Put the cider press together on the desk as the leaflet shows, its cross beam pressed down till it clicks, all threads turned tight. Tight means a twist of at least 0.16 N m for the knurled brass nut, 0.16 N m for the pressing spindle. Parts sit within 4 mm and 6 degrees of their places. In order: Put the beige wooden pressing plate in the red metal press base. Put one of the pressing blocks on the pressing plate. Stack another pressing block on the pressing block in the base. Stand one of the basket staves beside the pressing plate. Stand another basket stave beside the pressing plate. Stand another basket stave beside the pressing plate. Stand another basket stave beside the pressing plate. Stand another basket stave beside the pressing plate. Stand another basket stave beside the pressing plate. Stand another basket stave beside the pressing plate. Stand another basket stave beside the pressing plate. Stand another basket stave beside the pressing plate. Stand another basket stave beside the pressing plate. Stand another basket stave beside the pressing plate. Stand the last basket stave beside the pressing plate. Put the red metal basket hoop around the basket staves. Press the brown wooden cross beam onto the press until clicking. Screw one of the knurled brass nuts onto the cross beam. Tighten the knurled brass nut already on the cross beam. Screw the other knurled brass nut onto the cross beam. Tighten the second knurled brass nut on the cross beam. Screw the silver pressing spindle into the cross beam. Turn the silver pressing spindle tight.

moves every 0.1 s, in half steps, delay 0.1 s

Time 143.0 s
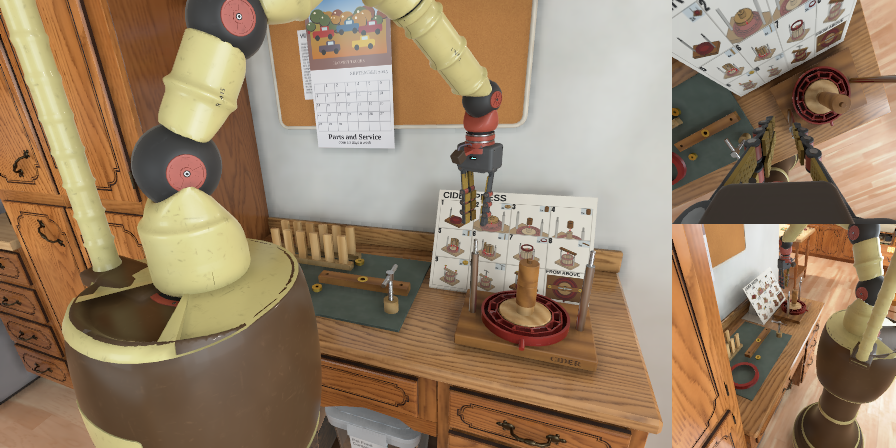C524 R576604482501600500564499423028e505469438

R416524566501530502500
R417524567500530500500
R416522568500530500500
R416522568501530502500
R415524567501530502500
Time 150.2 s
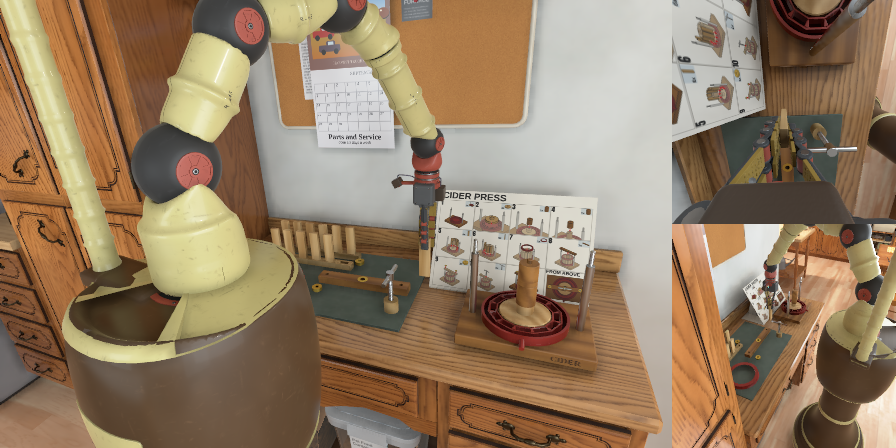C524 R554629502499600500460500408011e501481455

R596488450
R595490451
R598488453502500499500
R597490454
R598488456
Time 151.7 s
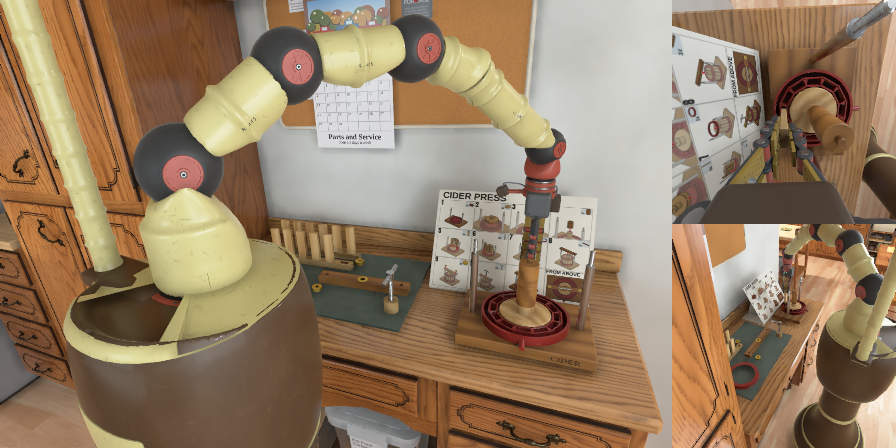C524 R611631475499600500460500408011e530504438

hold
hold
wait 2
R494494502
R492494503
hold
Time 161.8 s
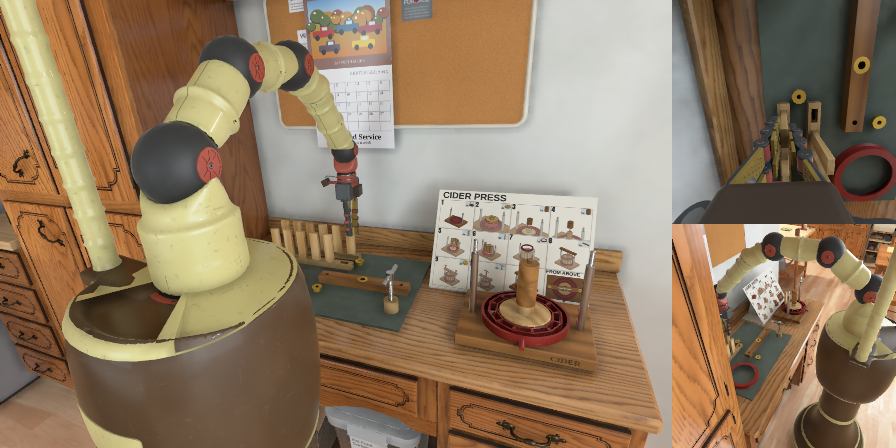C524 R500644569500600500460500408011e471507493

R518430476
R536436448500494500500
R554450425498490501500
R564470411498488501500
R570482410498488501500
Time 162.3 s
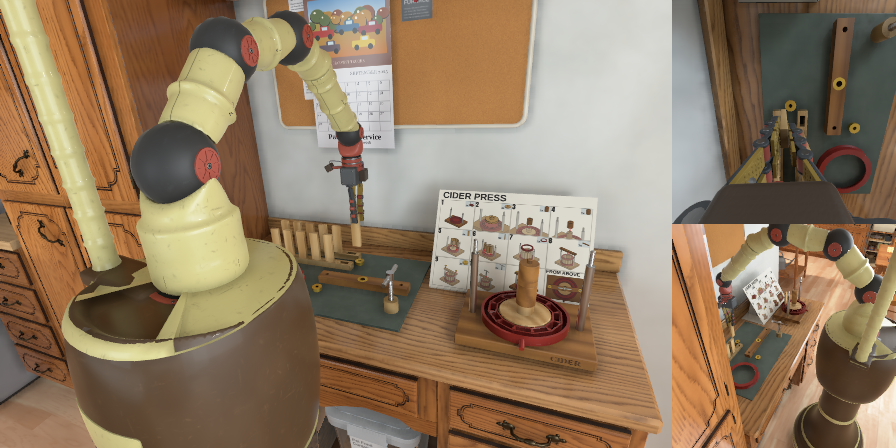C524 R506630560500600500464500407011e474492485

R571490407498488501500
R570490410500488500500
R569492408499488498500
R572492409499486498500
R576492411499486498500
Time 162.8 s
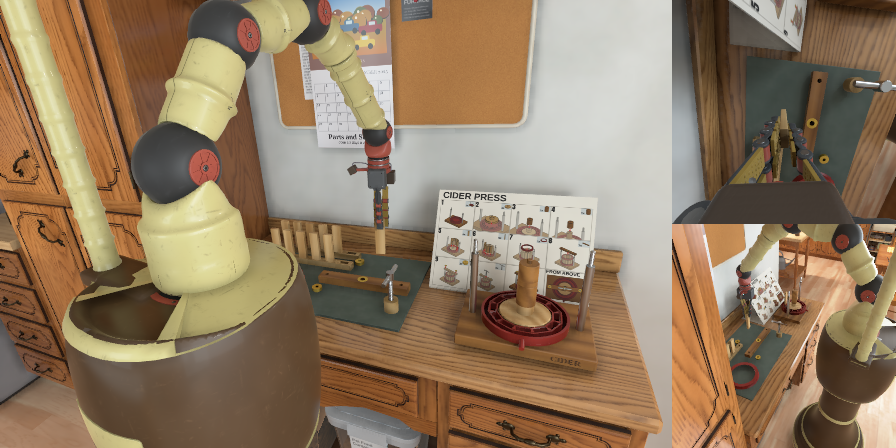C524 R525627537500600500475500403011e484484473

R578494414500488500500
R582494417500488500500
R584494420499488498500
R586492423499488498500
R586492426499488498500
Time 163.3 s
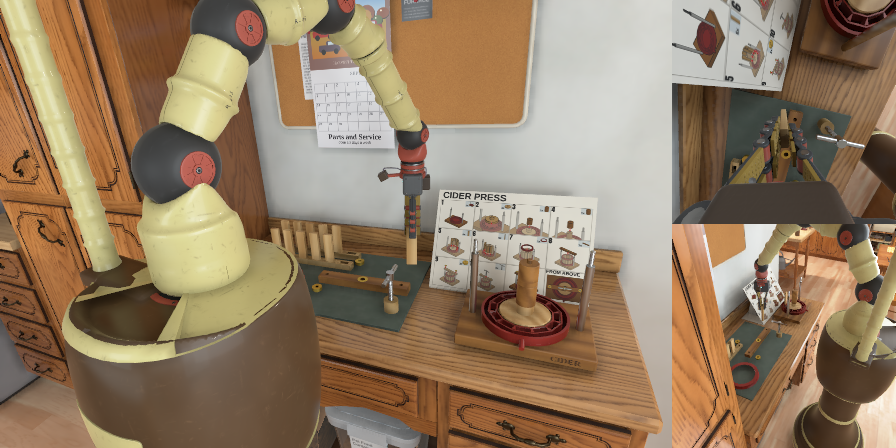C524 R546626514500600501486501401011e496481461

R589492428499488498500
R592492432499488498500
R594492435499486498500
R593494438499486498500
R594494439499488498500
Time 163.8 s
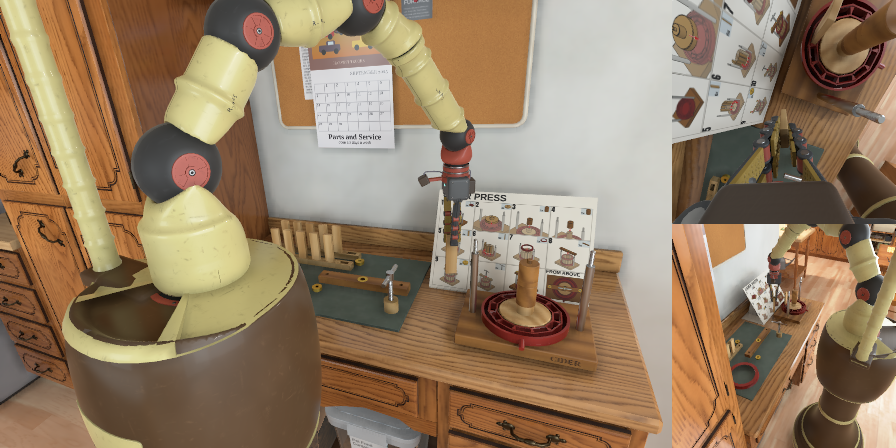C524 R571625496500600500498500400011e509484450

R594494439499488498500
R588496441500488500500
R580502446502490499500
R561510458501492497500
R543516470
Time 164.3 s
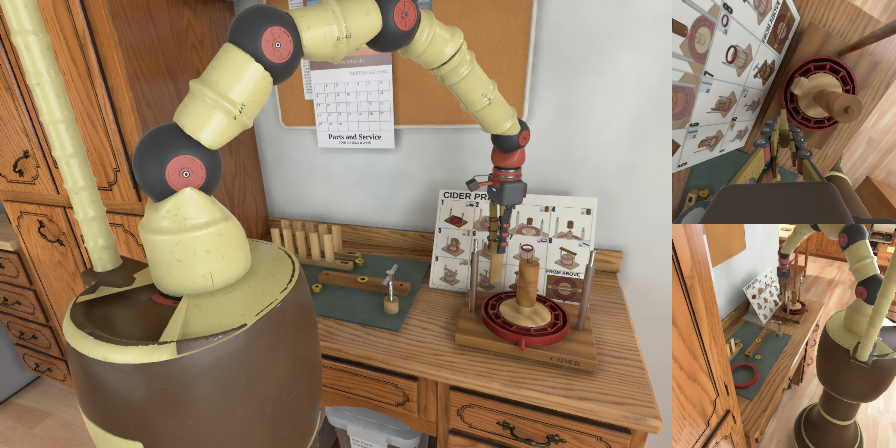C524 R596625480499600500509500400011e522492441

R521518484499498498500
R506516494499498498500
R496512500
R496504500
hold
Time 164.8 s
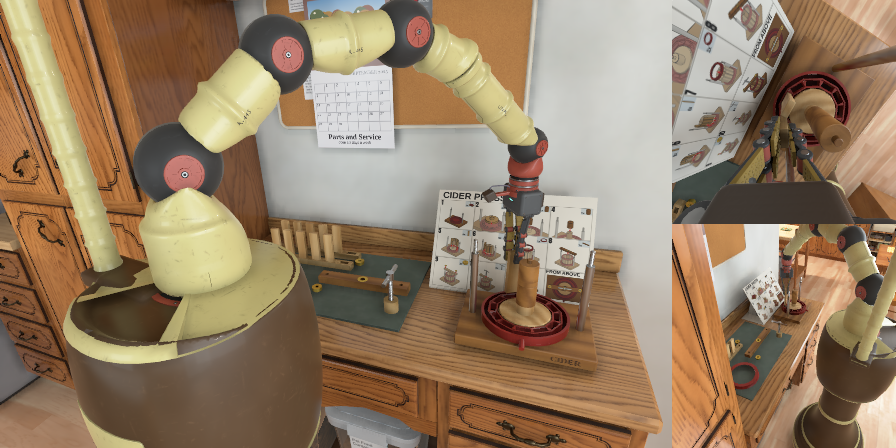C524 R602630476500600499512500401011e525498440

hold
hold
hold
R496496500
R494496502
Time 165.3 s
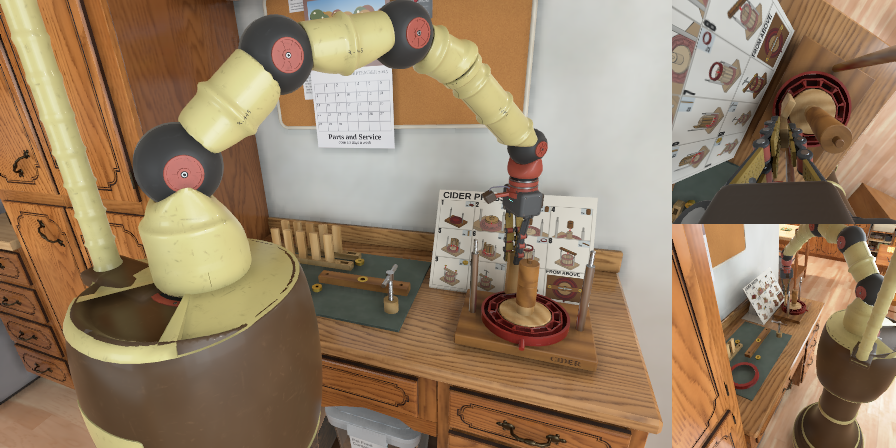C524 R602631476500600500512500401011e526498440

R492496503
hold
hold
hold
R499496498
R498498497502502499500
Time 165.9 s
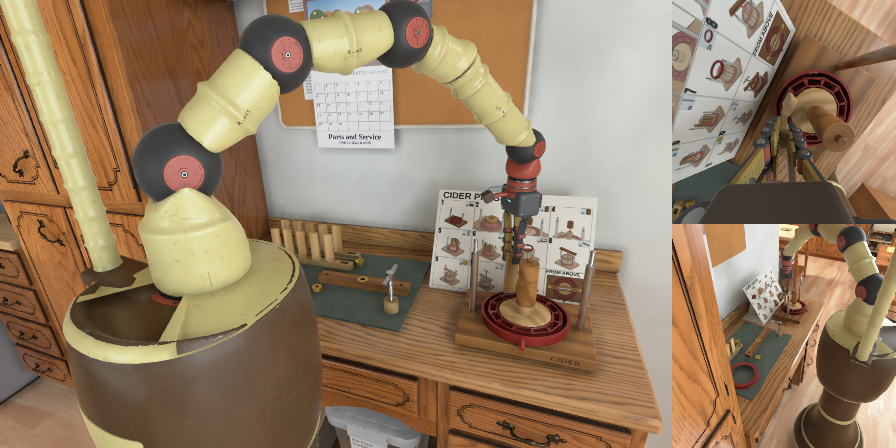C524 R601631477500600500512500401011e525498440

R498502497
R498506497
R499508498
R497508499
R497506499
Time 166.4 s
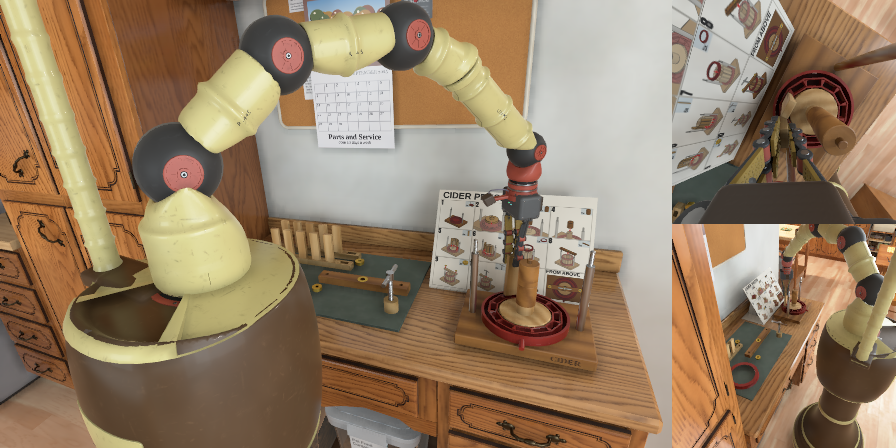C524 R602633476500600500511500401011e526499440

R497506499
R496506498
R496506498
R497506499
R496508500
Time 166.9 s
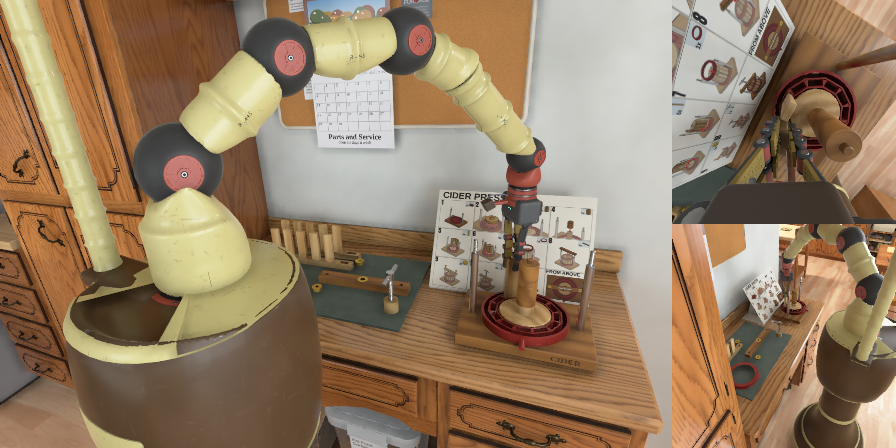C524 R602636476500600500511500401011e526501440

R496508500
R497508499
hold
R497496499
hold
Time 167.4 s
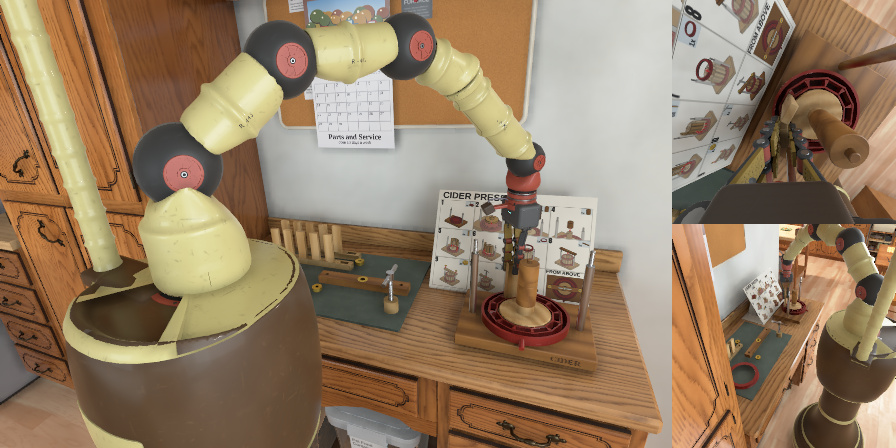C524 R602638476500600500511500401011e527503440

hold
hold
hold
hold
R496496498500500500511
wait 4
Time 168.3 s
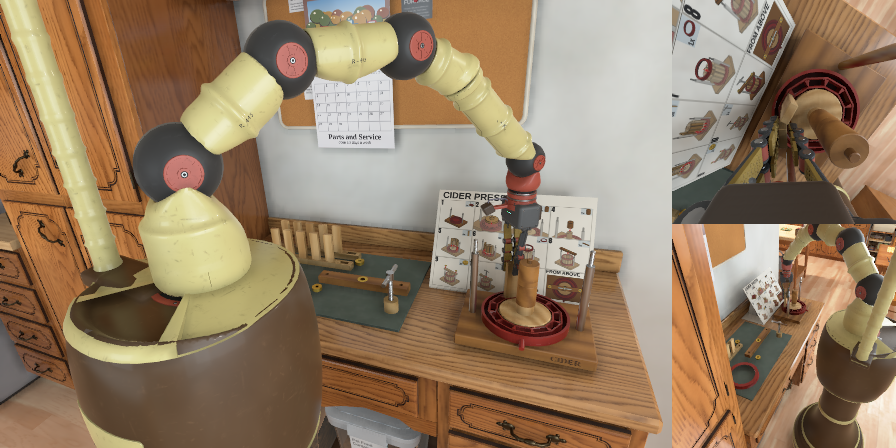C524 R602638476500600500511500401015e527503440

hold
hold
R497484499
R497468499500500500506
R492452503
R483450506
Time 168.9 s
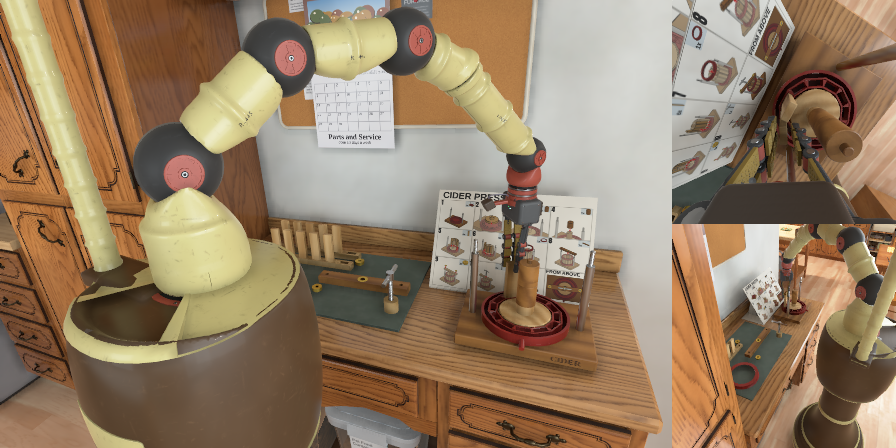C524 R602634476500600500511500401022e526501440

R466458522500502500500
R443474537500506500500
R423488550500510500500
R411496557500510500500
R407498559500510500500
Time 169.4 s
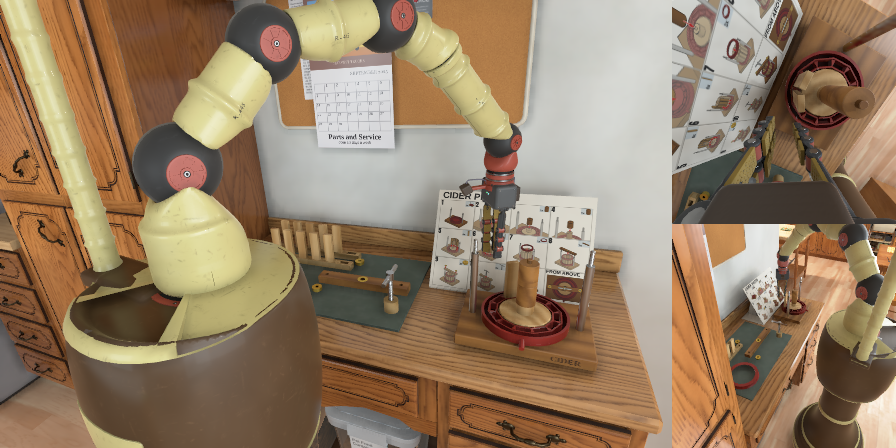C524 R591628484500600500507500400028e519491443

R406498561500512500500
R407498559500512500500
R405500559499512503500
R407500559499512503500
R407500559501512502500
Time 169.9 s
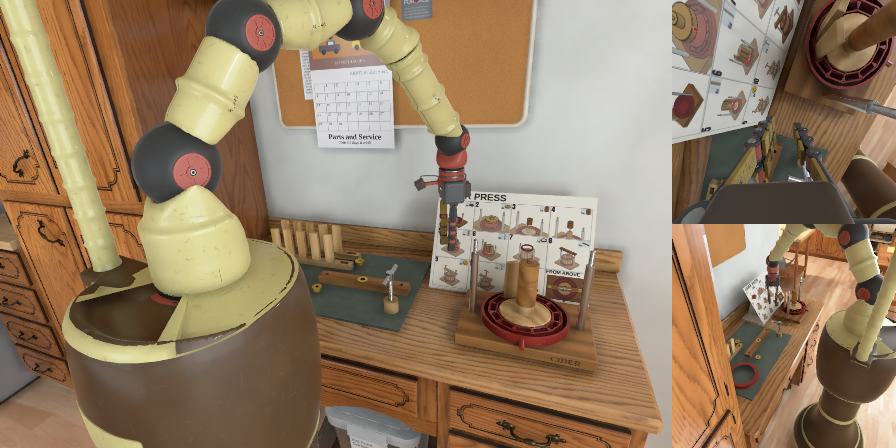C524 R564628502501600500495500400028e507485453

R406500561501510502500
R406498561500510500500
R407498559500512500500
R407500559501512502500
R407502559501510502500
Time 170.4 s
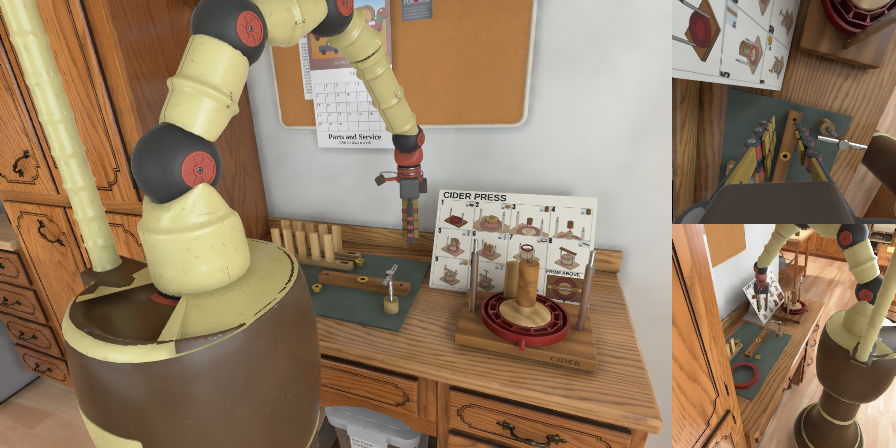C524 R540629518501600500485500401028e494482463

R407500559501510502500
R409500558501512502500
R409498558501512502500
R409500558501512502500
R410500560501512502500
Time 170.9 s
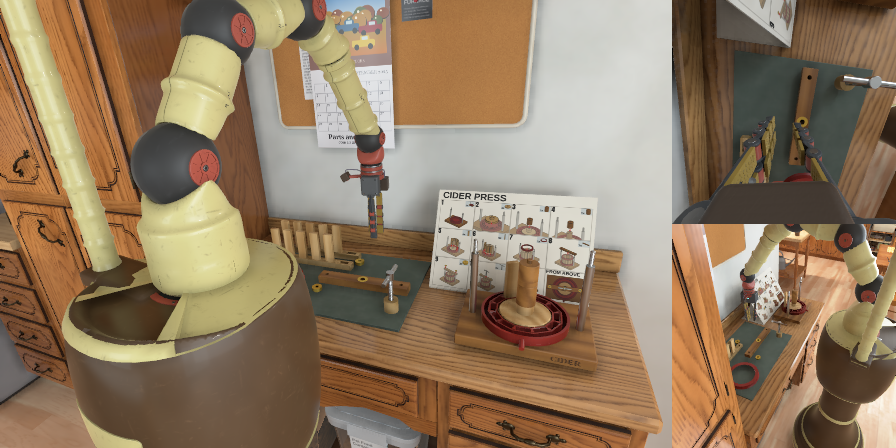C524 R516630535501600500475500403028e481482473

R411500557501510502500
R411500557500510500500
R413500556502512499500
R415500557503510501500
R428504546501508502500
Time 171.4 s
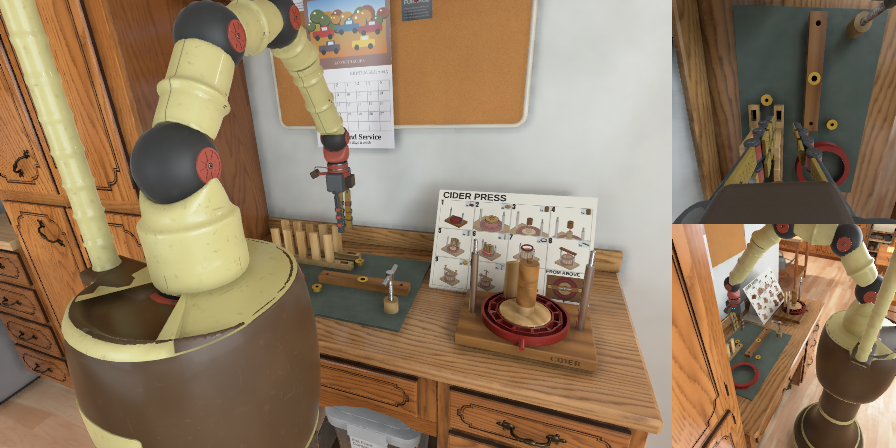C524 R492631551501600500464500407028e467485482

R443510537501508502500
R462514522
R479514511
R492508503
hold
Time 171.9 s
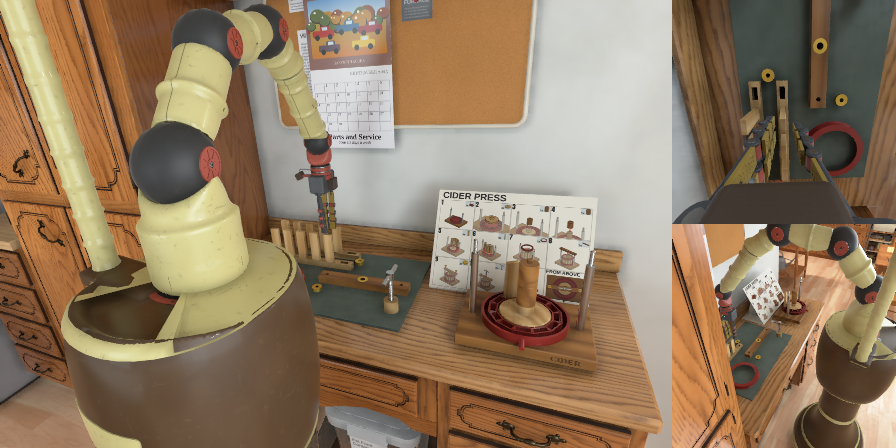C524 R480635559501600500461500408028e460490487

hold
R501496497
hold
R501498497
R504498495
hold
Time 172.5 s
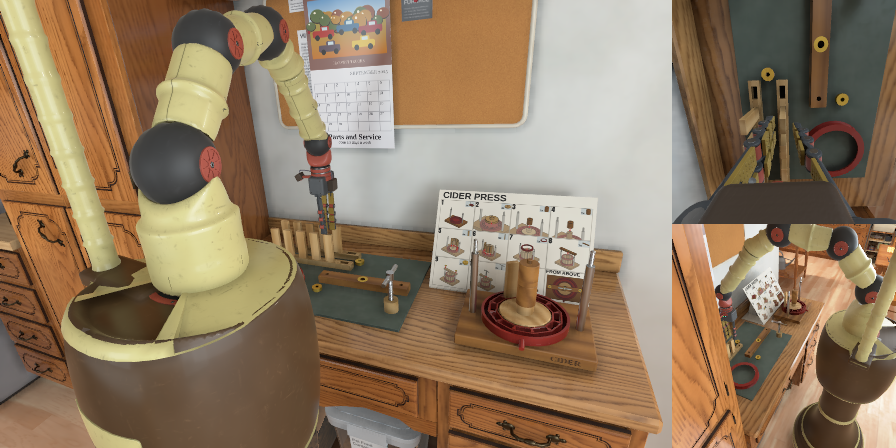C524 R480635559500600500461500408028e460490487

hold
hold
hold
R500510500500502500500
R499526503
R501538502
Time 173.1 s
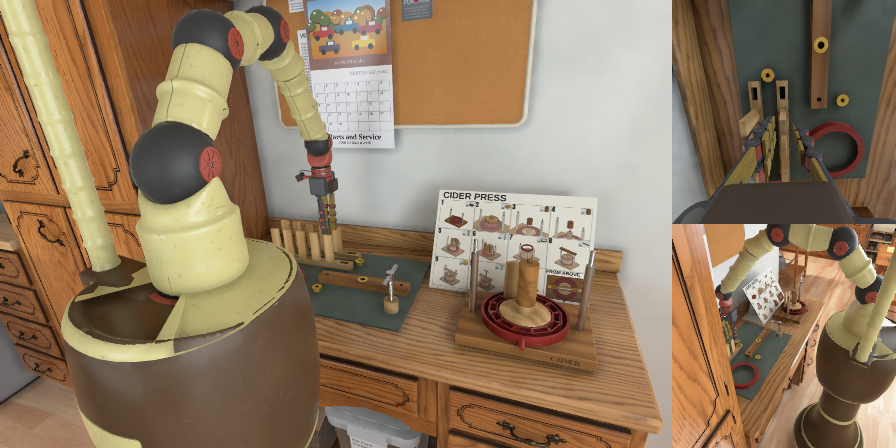C524 R480636559500600500460500408028e460491488

R502538499
R501530497
R500516496
R501504497
hold
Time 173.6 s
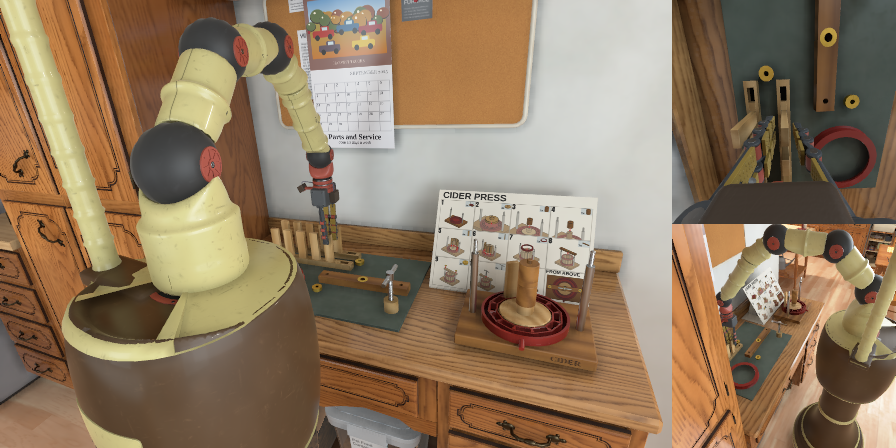C524 R480645560500600500460500408028e461498491

hold
R501496497501500502479
hold
hold
hold
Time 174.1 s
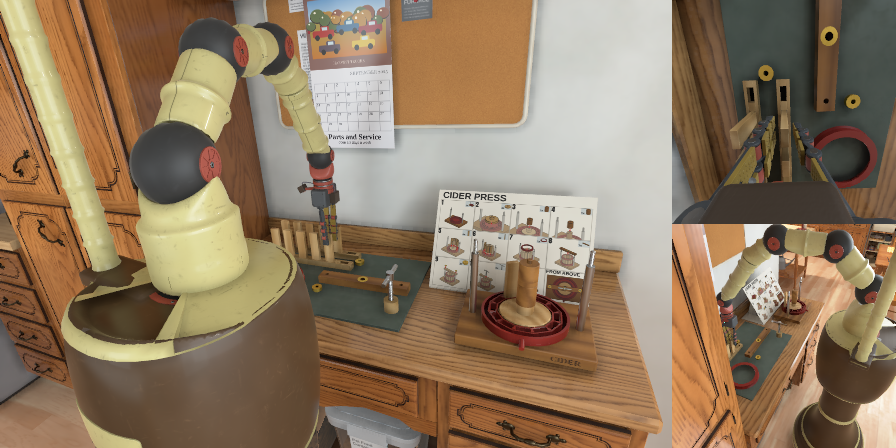C524 R480646559500600500460500408028e461498491

hold
hold
hold
hold
R501494497
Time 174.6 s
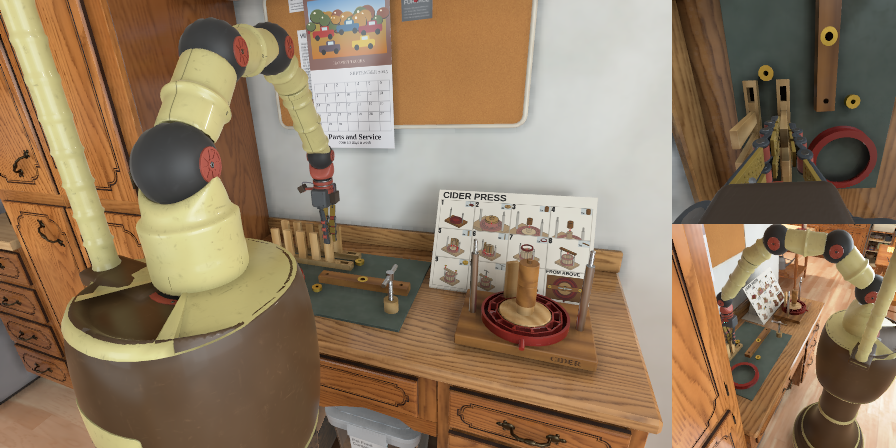C524 R480646559500600500460500408011e461498491

R501478497500500500496
R502460496
R507448493
R517450482500498500500
R541460464500492500500
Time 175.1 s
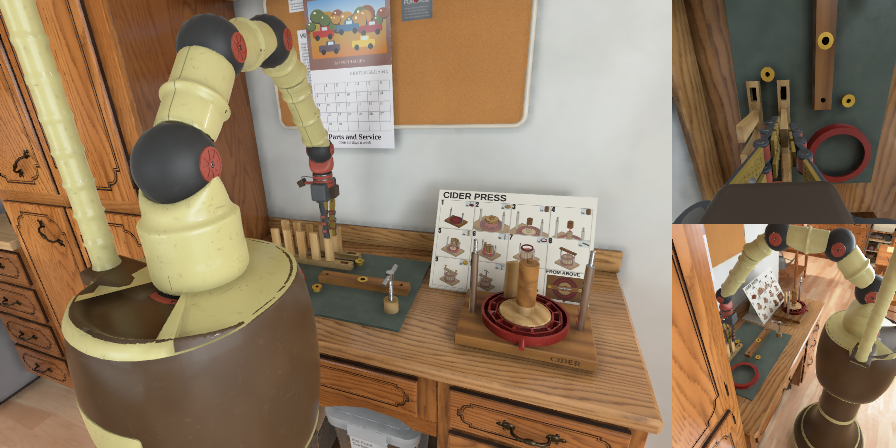C524 R481640559500600500460500408011e461493489

R563474450500484500500
R579484438498478501500
R585486433500478500500
R586488430500478500500
R583488430499476498500
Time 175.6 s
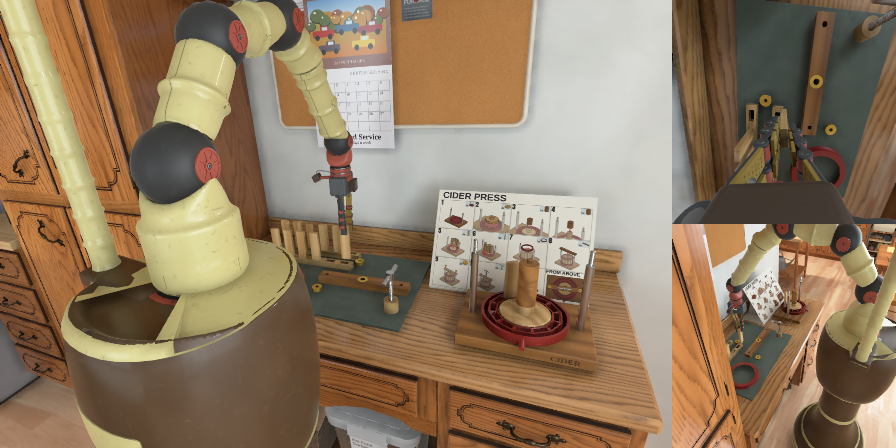C524 R498633546499600501473500404011e470486480

R584488432499476498500
R586488430499476498500
R586488430500476500500
R586488430500478500500
R586490430499478498500
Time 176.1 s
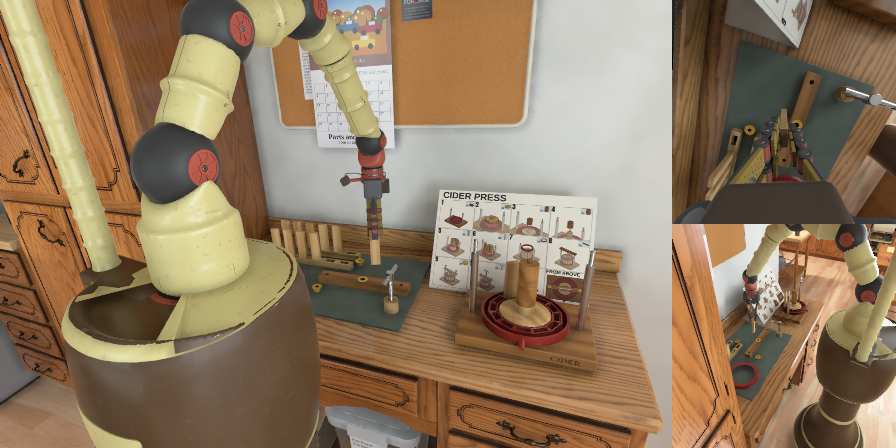C524 R520631528499600501495501400011e483482470

R586490430499476498500
R584488432499476498500
R584488432499478498500
R584488432499478498500
R587490432500476500500
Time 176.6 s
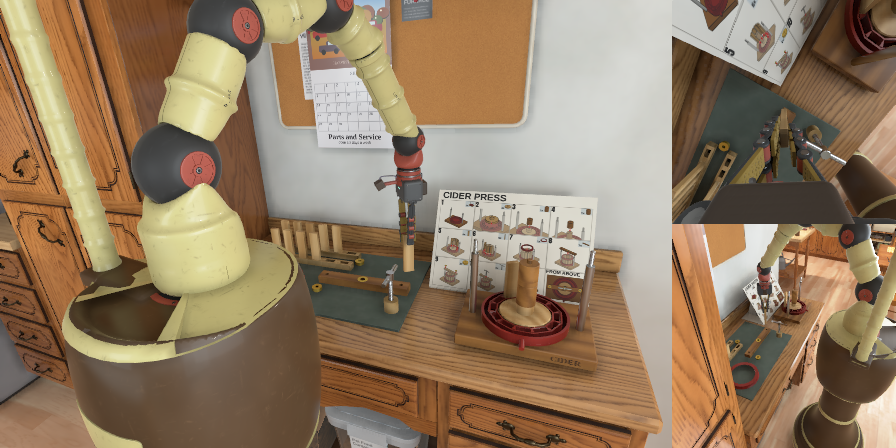C524 R543629510500600500516500401011e496481460

R585490433500476500500
R584490432499476498500
R584488432501476497500
R583488433501476497500
R583488433499478498500
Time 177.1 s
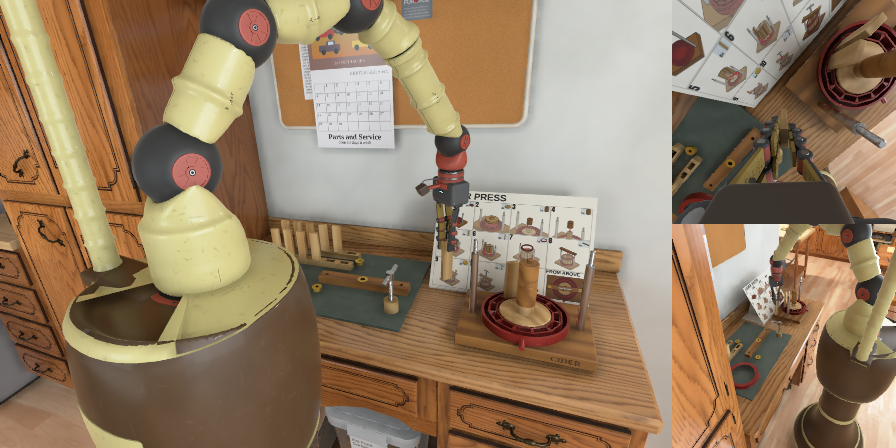C524 R567627492499600500538501407011e508482449

R582488435499478498500
R577490439499478498500
R567496445499480498500
R550508459501486497500
R532520472501492497500
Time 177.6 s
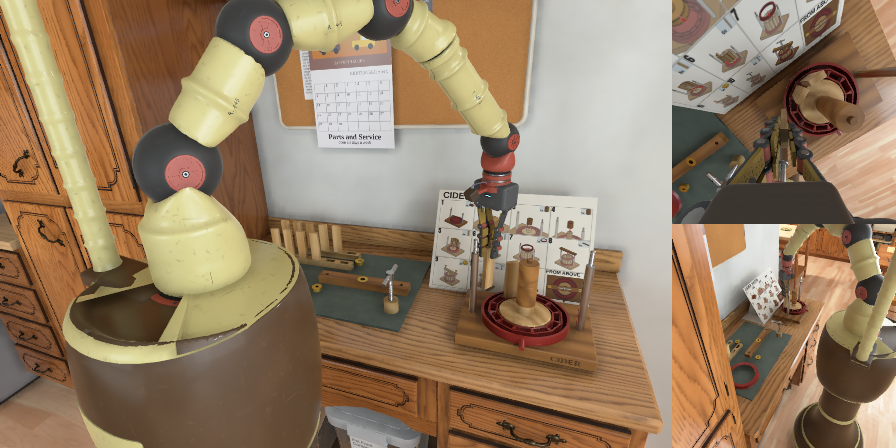C524 R588626476499600500556501417011e518487439

R513522487499496498500
R502516496
R496510500
R497502499
hold
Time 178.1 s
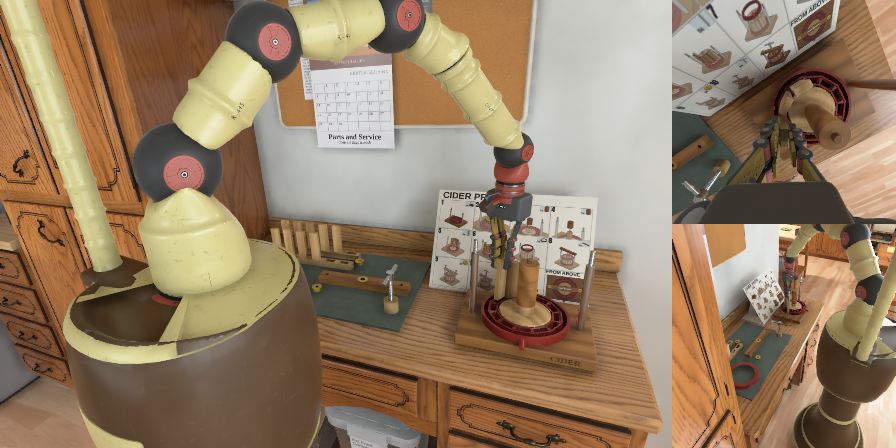C524 R593631472500600500559500419011e522492438

hold
R497496499
hold
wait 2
R496496500
R493496500
